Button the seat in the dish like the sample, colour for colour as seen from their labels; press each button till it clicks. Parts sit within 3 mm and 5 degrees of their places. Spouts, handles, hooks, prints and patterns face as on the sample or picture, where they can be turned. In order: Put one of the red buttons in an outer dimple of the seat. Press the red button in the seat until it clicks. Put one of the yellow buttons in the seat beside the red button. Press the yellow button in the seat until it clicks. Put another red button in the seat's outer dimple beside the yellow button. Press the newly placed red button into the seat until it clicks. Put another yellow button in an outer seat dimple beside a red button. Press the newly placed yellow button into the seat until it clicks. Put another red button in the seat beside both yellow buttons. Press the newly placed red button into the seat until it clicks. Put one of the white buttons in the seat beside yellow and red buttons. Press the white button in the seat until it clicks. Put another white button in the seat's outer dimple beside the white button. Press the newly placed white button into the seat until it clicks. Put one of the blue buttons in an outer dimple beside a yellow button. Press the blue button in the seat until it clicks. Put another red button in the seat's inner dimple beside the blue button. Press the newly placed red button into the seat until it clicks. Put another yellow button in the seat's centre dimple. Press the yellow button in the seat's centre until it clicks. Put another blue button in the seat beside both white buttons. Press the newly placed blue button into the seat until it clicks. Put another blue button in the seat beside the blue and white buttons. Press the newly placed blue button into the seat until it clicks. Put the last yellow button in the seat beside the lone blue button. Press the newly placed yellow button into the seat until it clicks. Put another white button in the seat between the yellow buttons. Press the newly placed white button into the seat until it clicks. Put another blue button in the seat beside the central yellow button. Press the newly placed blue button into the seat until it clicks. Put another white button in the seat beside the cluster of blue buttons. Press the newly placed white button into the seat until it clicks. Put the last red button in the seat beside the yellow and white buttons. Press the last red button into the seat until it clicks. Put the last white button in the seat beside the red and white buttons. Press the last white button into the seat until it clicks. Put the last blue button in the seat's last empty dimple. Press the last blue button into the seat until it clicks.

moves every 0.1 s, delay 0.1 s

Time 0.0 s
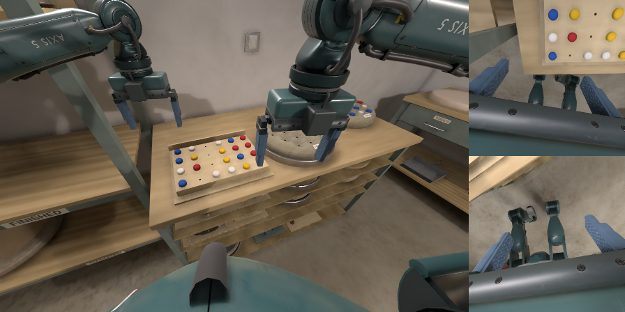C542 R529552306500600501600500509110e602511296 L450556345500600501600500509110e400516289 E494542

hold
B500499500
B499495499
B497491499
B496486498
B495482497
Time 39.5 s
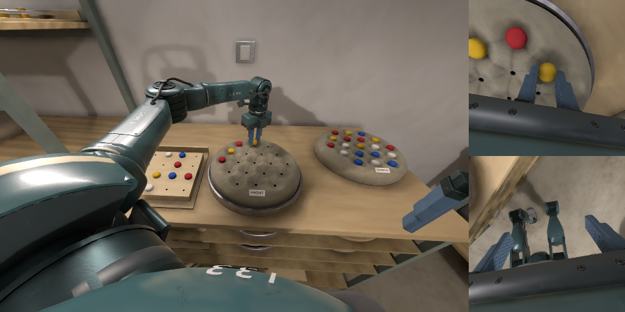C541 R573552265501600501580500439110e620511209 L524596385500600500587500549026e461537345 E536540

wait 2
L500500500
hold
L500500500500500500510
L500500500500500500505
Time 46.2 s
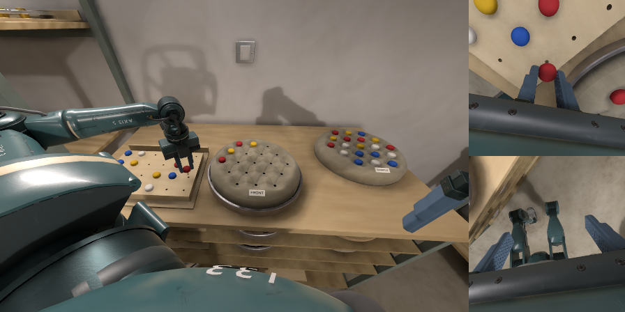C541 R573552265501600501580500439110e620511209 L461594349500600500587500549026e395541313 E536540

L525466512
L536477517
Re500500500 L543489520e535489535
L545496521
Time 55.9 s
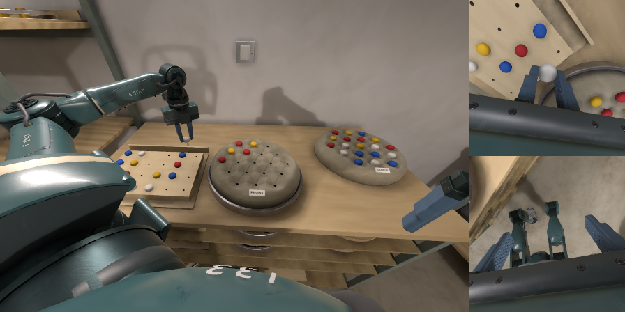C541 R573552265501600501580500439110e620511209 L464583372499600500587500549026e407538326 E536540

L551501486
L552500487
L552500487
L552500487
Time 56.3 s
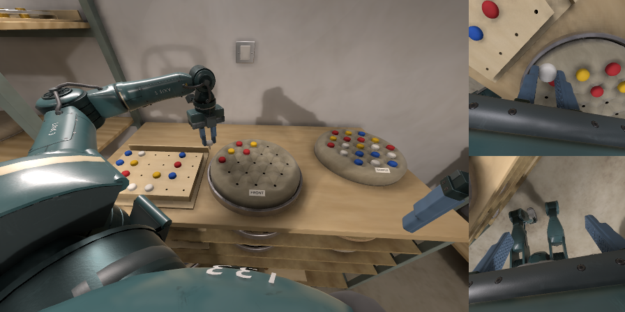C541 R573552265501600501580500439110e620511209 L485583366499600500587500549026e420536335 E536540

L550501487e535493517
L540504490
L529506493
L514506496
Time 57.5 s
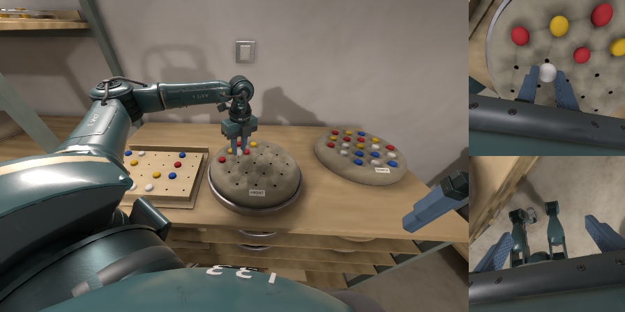C541 R573552265501600501580500439110e620512209 L507590360500600500587500549026e434536341 E536540

L500515500
L500513500
L500511500
L500510500
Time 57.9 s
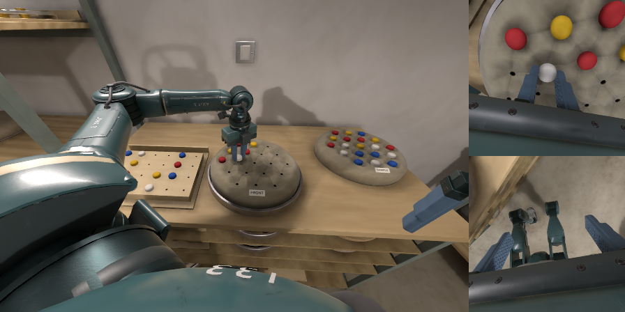C541 R573552265501600501580500439110e620512209 L507596360500600500587500549026e434538341 E536540

hold
hold
L500500500
hold
L500500500500500500510
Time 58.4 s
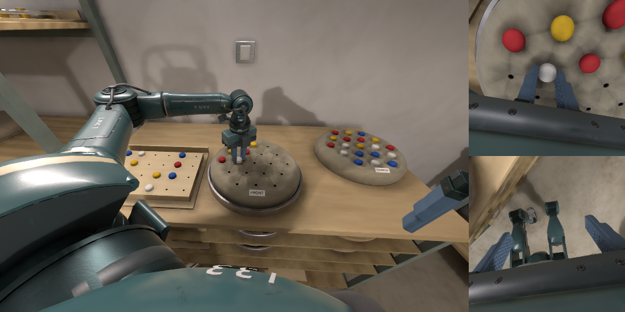C541 R573552265501600501580500439110e620512209 L507598360500600500587500549026e434539341 E536540

L500500500500500500505
L500499500
L500497500
L500493500
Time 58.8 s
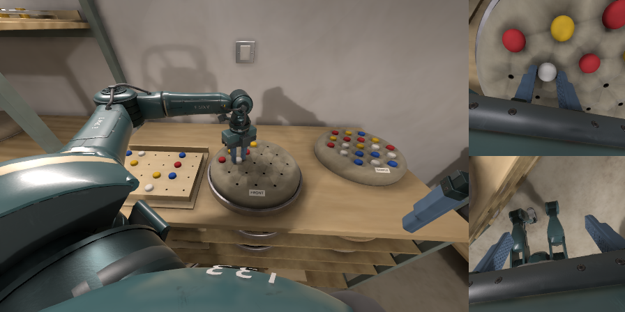C541 R573552265501600501580500439110e620512209 L507597360500600500587500549031e434538341 E536540

L500494500
L500497500
hold
L500500500500500500483
hold
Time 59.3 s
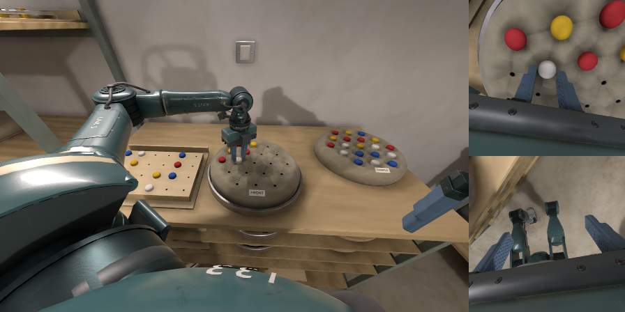C541 R573552265501600501580500439110e620512209 L507595360500600500587500549031e434538341 E536540

hold
hold
L500501500
L500506500
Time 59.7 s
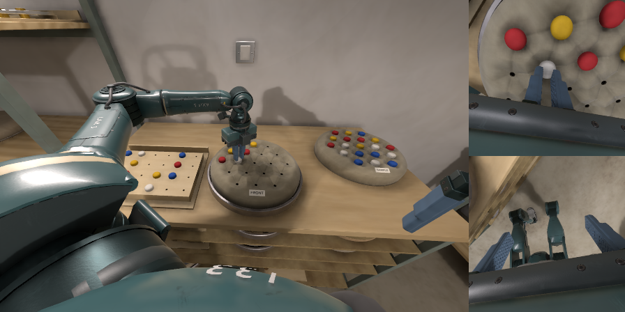C541 R573552265501600501580500439110e620512209 L507595360500600500587500549014e434538341 E536540

L500511500
L500515500
L499520500
L499521500
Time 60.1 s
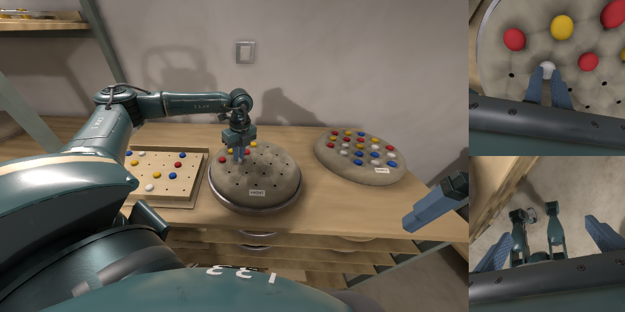C541 R573552266501600501580500439110e620512210 L507597361501600501587499549013e434539342 E536540

hold
hold
L499508500
L497496499498500501528
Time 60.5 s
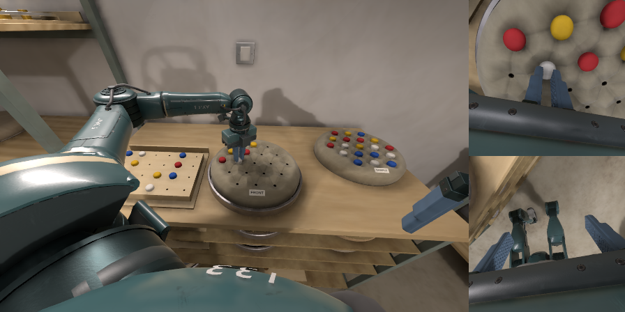C541 R573552266501600501580500439110e620512209 L507596361500600501587499549013e434539342 E536540

L484488495
L469483490
L456488485
L449497483
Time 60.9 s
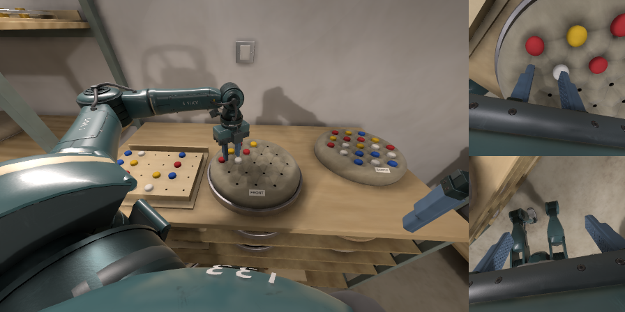C541 R573552265501600501580500439110e620511209 L495591356500600500587500549041e422538337 E536540

L447501483
L446501482
L446501482
L447501483
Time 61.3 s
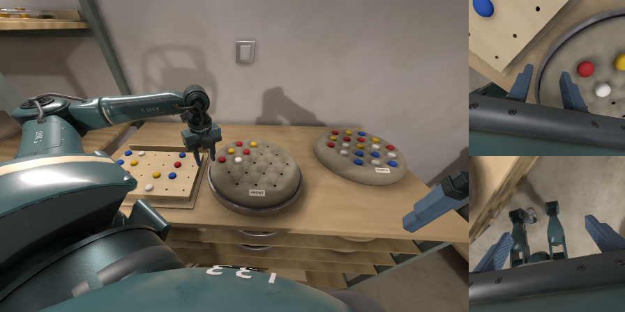C541 R573552265500600501580500439110e620512209 L472592349500600500587500549041e402540322 E536540

L447501483e463507452
L448501482e468509449
L448502482e472509447
L448503483e477508446
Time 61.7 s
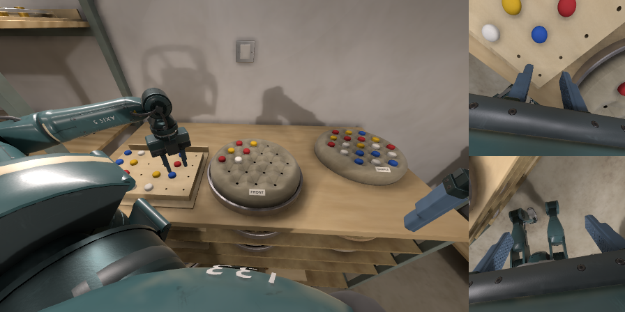C541 R573551265500600501580500439110e620511209 L450592342500600500587500549041e387542300 E536540

L448509483e482507445
L451515484e487508447
L467522489
L484525495
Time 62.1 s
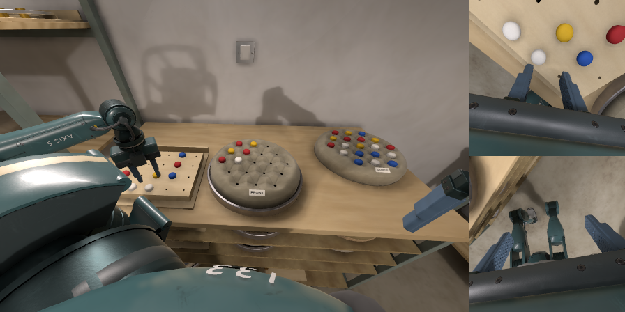C541 R573552265501600501580500439110e620512209 L431599337500600500587500549041e381546280 E536540

L495517499
hold
L500500500
hold
L500501500500500500497
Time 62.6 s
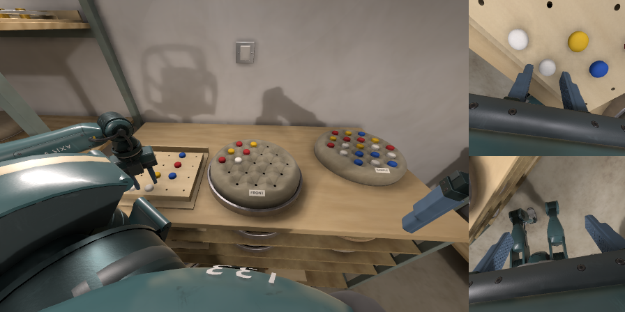C541 R573552265501600501580500439110e620512209 L429603336500600500587500549041e381546278 E536540

L500508500
L500514499
L500513499
L500507500500500500461
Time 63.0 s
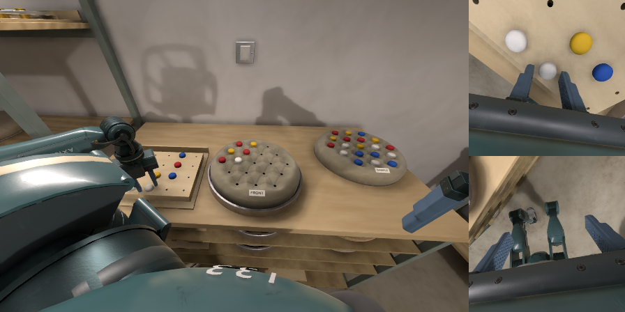C541 R573552265501600501580500439110e620512209 L429607336500600500587500549038e381545278 E536540

hold
hold
L501499500
hold
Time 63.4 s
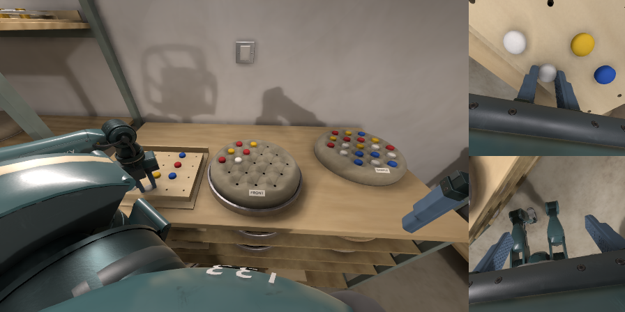C541 R573552265501600501580500439110e620512209 L429607336500600500587500549026e381545279 E536540

hold
L500499500
L500494500
L500486500
L500478500e499504497
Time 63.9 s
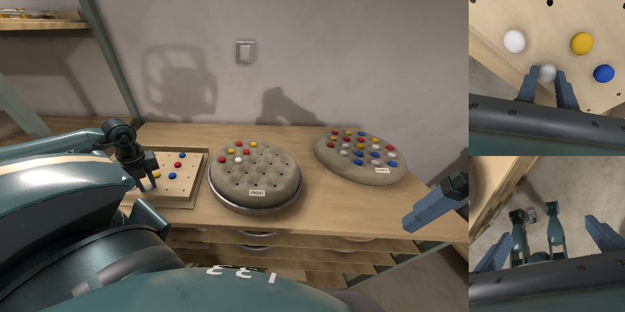C541 R573552265501600501580500439110e620512209 L429606336500600500587500549026e381545278 E536540

L501470500e500505500
L508461501e501502509
L518458503e504498523
L533466506
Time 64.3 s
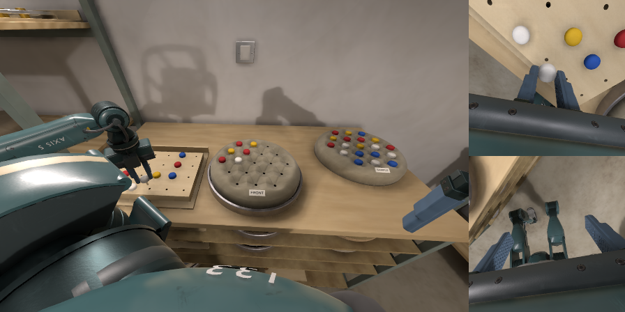C541 R573552265501600501580500439110e620511209 L432591336500600500587500549026e382545282 E536540

L546480509
L554491511
L556498511
L556500510
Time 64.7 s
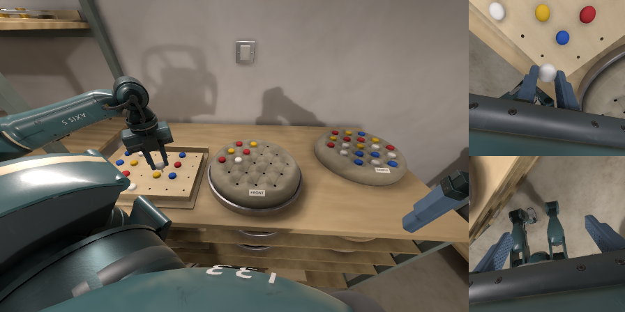C541 R573552265501600501580500439110e620511209 L451583340499600500587501549026e389542304 E536540

L555500510
L556500511
L555501511
L555501511
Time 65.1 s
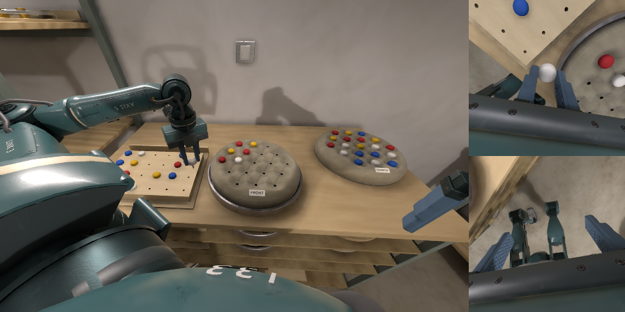C541 R573552265501600501580500439110e620511209 L475583343499600500587501549026e406539325 E536540

L554501510e544493534
L544503508
L532506506
L517506503
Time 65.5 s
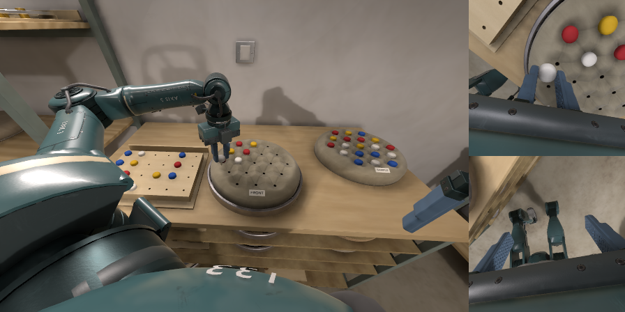C541 R573552265501600501580500439110e620511209 L495584347499600500587501549026e422537337 E536540

hold
hold
hold
L500507500
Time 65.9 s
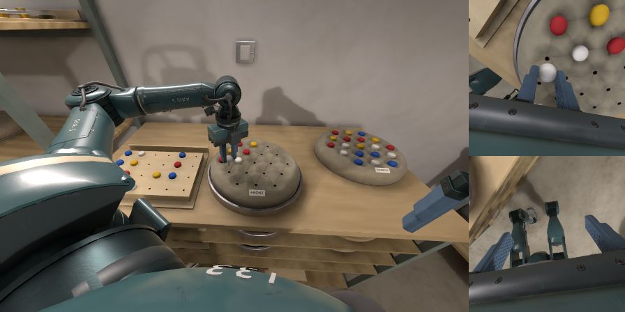C541 R573552265501600501580500439110e620511209 L498586347500600500587500549026e424537337 E536540

L500514499
L500517499
L500516499
L500515500
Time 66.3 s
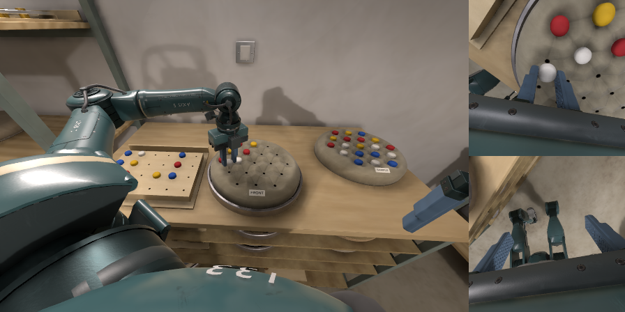C541 R573552265501600501580500439110e620511209 L498591347500600500587500549026e424539337 E536540

L499513500
L500511500
L500510500
L500506500
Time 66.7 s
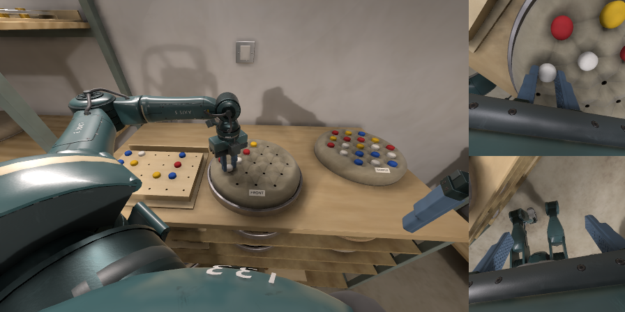C541 R573552265501600501580500439110e620512209 L498596347500600500587500549026e423540337 E536540

hold
hold
L500500500500500500510
L500500500500500500505
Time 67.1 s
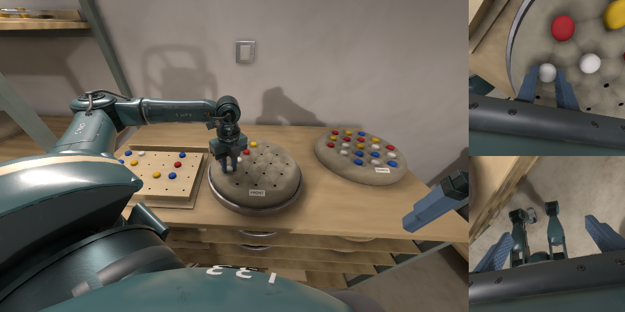C541 R573552265501600501580500439110e620512209 L498597347500600500587500549026e423541337 E536540

hold
hold
L500500500
L500496500
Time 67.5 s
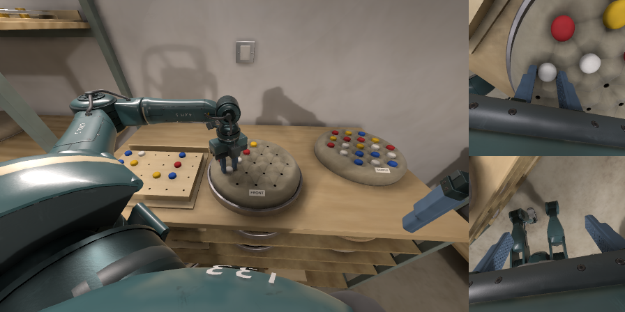C541 R573552265501600501580500439110e620511209 L498598347500600500587500549031e423541337 E536540

L500493500
L500494500
L500497500
hold
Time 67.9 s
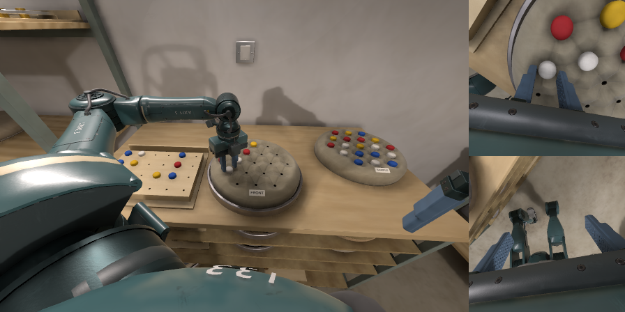C541 R573552265501600501580500439110e620512209 L498595347500600500587500549031e423540337 E536540

hold
L500500500500500500483
hold
hold
hold
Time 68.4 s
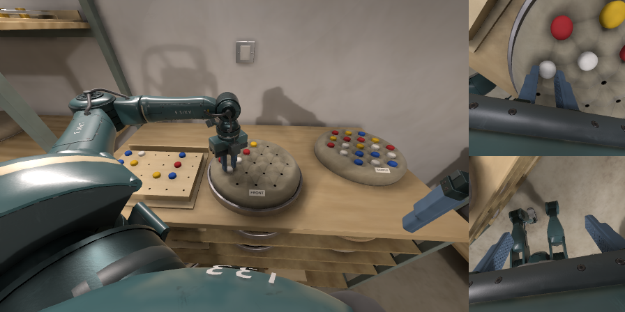C541 R573552265501600501580500439110e620512209 L498595347500600500587500549015e423540337 E536540

L500501500
L500506500
L500511500
L500514500
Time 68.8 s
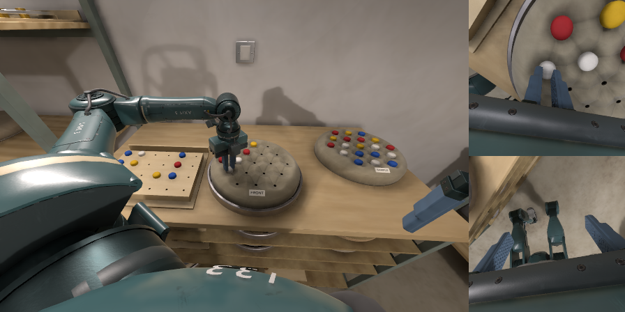C541 R573552265501600501580500439110e620511209 L498596347500600500587500549014e423540337 E536540

L500518500
L499518500
hold
hold
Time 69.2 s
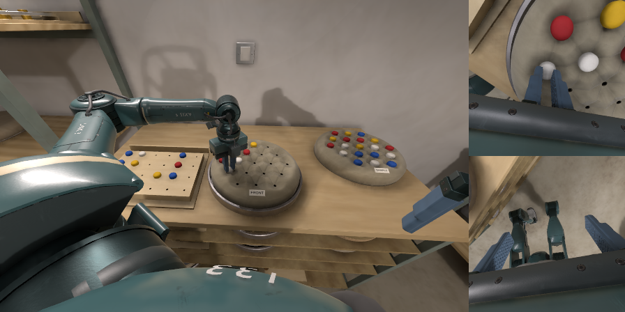C541 R573552266501600501580500439110e620512210 L498597348501600501587499549014e423541338 E536540

hold
L500506500
L498495501499500501528
L488488507
L476483514
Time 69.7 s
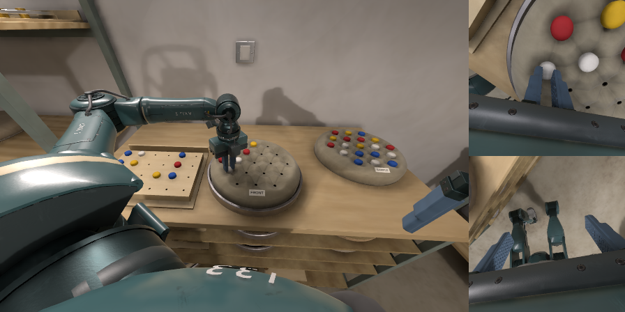C541 R573552265500600500580500439110e620511208 L497595347500600500587500549023e422540336 E536540

L465489520
L460497525
L458501527
L458502526
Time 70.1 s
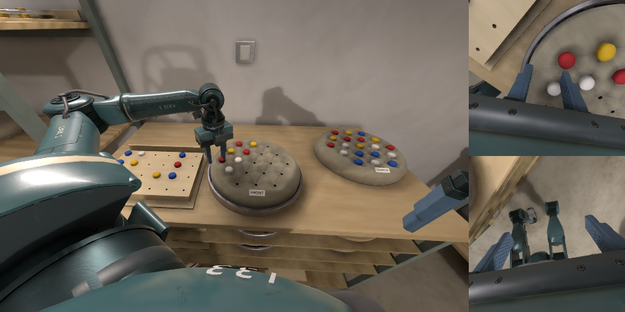C541 R573552265501600501580500439110e620511209 L483592357500600500587500549042e411540329 E536540

L458502526500500500500
L458502526
L458502526
L458504525
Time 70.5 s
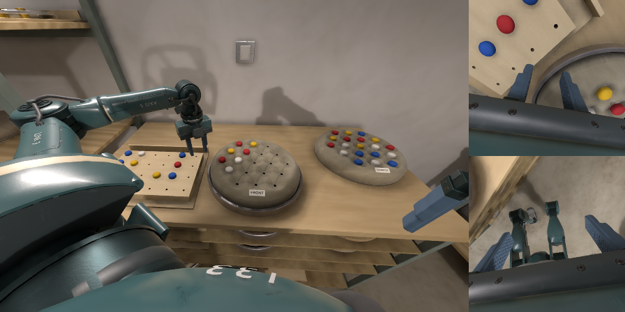C541 R573552265501600501580500439110e620511209 L465592369500600500587500549042e404540323 E536540

L460511524
L464518522
L477522514
L489522506
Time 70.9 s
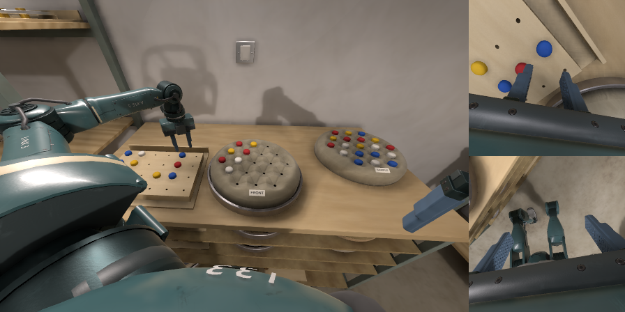C541 R573552265501600501580500439110e620511209 L449598379500600500587500549042e401541320 E536540

L497514502
L500505500
hold
hold
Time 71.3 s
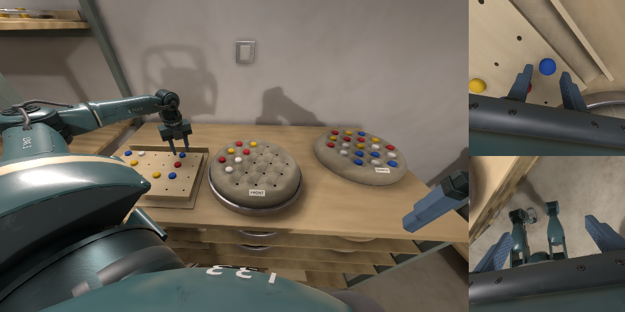C541 R573552265501600501580500439110e620511209 L448603379500600500587500549042e401541321 E536540

L500507500500500500497
L500513501
L500513501
L500507501500500500461
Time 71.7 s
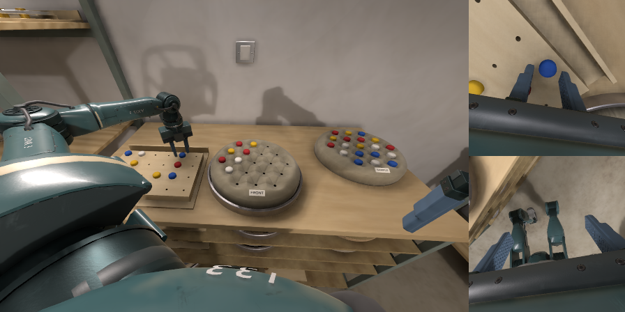C541 R573552265501600501580500439110e620511209 L448606380500600500587500549039e402541321 E536540

L500502500
hold
L500499500
hold
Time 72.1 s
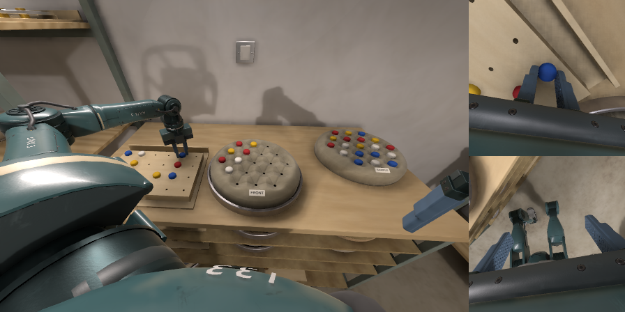C541 R573552265501600501580500439110e620511209 L448607380500600500587500549026e402542321 E536540

hold
L500499500
L500494500
L500486500
L500477500
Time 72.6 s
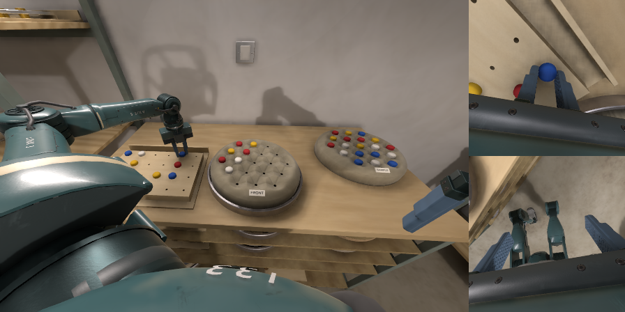C541 R573552265501600501580500439110e620511209 L448604380500600500587500549026e401541321 E536540

L502471500
L508462500
L518458501
Re500500500 L533466502e518493518
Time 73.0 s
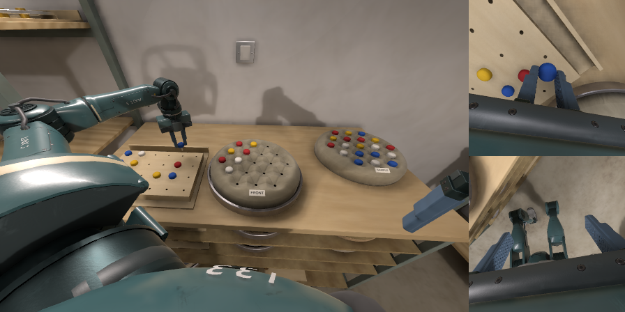C541 R573552265501600501580500439110e620511209 L451589380500600500587500549026e403540322 E536540

L546479503
L554490505
L555498504
L556501504
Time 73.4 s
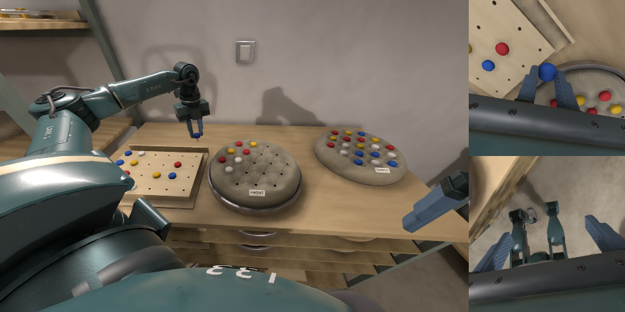C541 R573552265501600501580500439110e620511209 L472583381499600500587501549026e416538333 E536540

L556501504
L556500504
L555500504
L555500504e546496515
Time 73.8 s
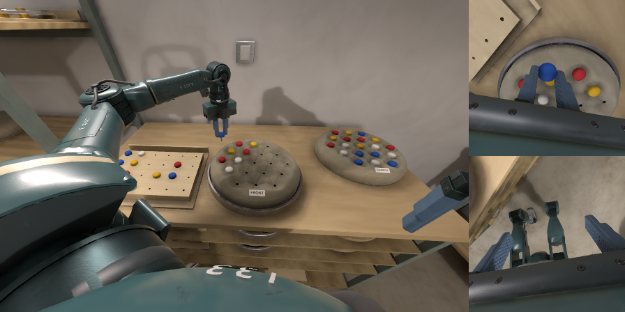C541 R573552265501600501580500439110e620511209 L496583382500600500587501549026e434537341 E536540

L556500504e549494512
L555500504
L555500504
L555500504
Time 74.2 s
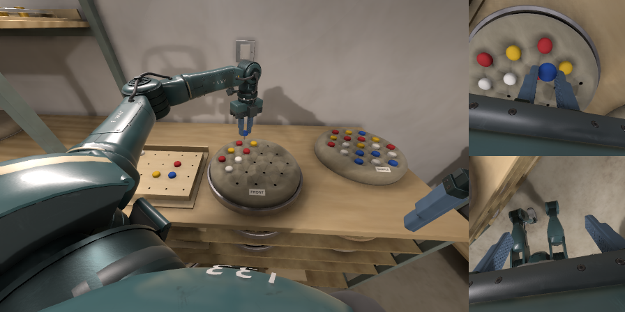C541 R573551265501600501580500439110e620511209 L520582383500600500587501549026e456534345 E536540

L554501503
L543504502
L530507502
L516506502
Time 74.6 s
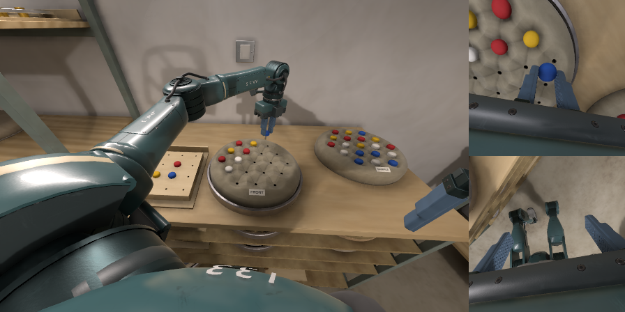C541 R573551265501600501580500439110e620511209 L538584384500600500587501549026e476535343 E536540

hold
hold
hold
L499507501
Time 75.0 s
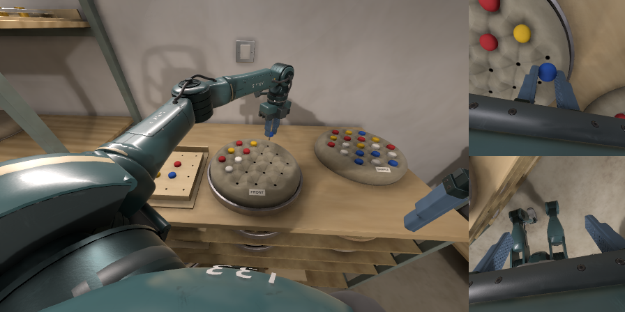C541 R573551265501600501580500439110e620511209 L540585384500600500587500549026e478535342 E536540

L499514501
L499517501
L500516500
L500515500
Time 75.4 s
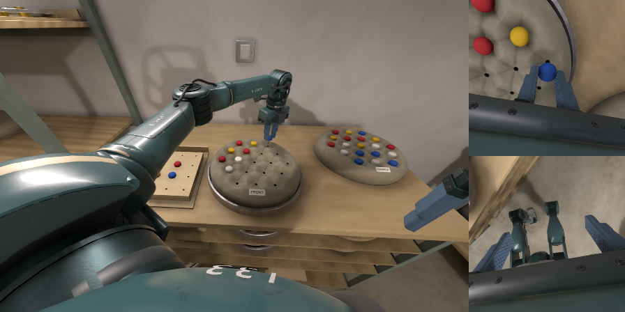C541 R573551265501600501580500439110e620511209 L540591384500600500587500549026e477538343 E536540

L499514500
L500511500
L500510500
L500506500
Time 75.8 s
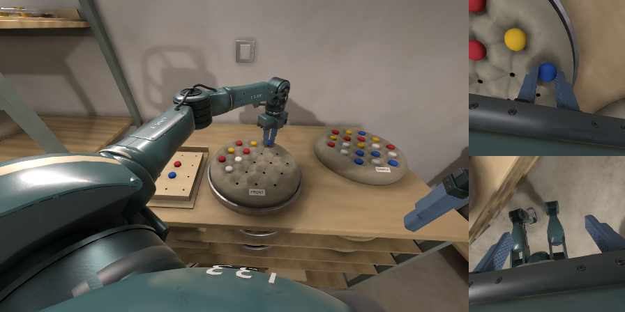C541 R573551265501600501580500439110e620511209 L540596384500600500587500549026e477540343 E536540

hold
hold
L499500500500500500510
L499500500500500500505
